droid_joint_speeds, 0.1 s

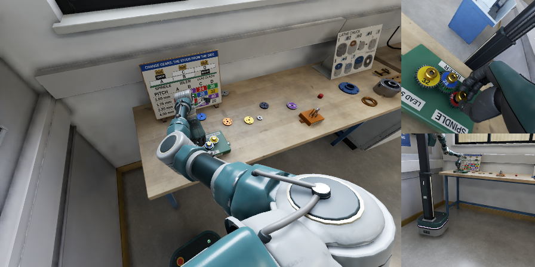R joints 54 -15 66 50 -74 -116 151, 489 -247 933, -9 1 -100, -99 9 9, 9, tips 16 32 123, 26 61 127, 6 51 125, -10 43 56, -22 42 51. Torso joints 885. Base. Head -30 54. Camera 116 -37 1597, 51 -29 -81, -50 -87 0

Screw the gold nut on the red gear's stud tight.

[-0.04, -0.07, -0.03, 0.17, -0.02, -0.02, -0.09, 0.92, -0.007, -0.023, 0.006, 0.008, 0.028, 0.005, -0.004, 0.020, 0.009, 0.000, 0.000, 0.000, 0.000, 0.000, 0.000, 0.000, 0.000, 0.000, 0.00, 0.00, 0.00]
